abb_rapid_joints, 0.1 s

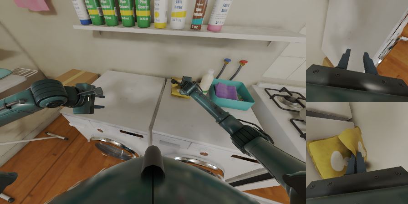R joints 46 23 -45 73 0 -48 -33, 718 -209 939, 89 -8 -45, 44 -14 89, 4. L joints 52 71 -53 135 53 -71 -31, 449 241 1023, 62 -15 -77, -77 1 -63, 36. Torso joints 428. Base. Head 0 45. Camera 111 0 1359, 71 0 -71, 0 -100 0
T_ROB_R: MoveAbsJ [45.9,22.8,-45.1,73.4,0.0,-48.5,-32.9], vmax, fine, tool0;
T_ROB_R: g_MoveTo 3.7;
T_ROB_L: MoveAbsJ [52.3,70.9,-53.4,134.5,52.8,-70.8,-31.5], vmax, fine, tool0;
T_ROB_L: g_MoveTo 36.4;
Set_torso [428.3];
Set_base [0.0,0.0,0.0];
Set_head [0.0,44.9];

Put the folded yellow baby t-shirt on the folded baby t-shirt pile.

T_ROB_R: MoveAbsJ [44.1,23.3,-44.9,75.5,-1.5,-49.3,-31.6], vmax, fine, tool0;
T_ROB_R: g_MoveTo 0.0;
